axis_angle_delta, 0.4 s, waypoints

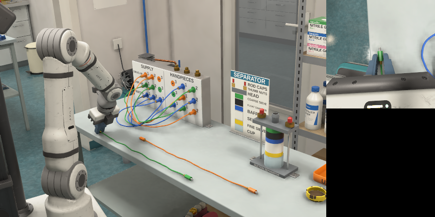R 291 354 15, -12 48 -87, 97 25 0, 13. Base. Camera -160 -1192 722, 40 84 -37, 89 -45 -6

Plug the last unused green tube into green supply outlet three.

position: 0.0 0.0 1.1; rotation: 0.23 0.01 -0.97 2.1; gripper: 0.0
base: 0.0 0.0 0.0
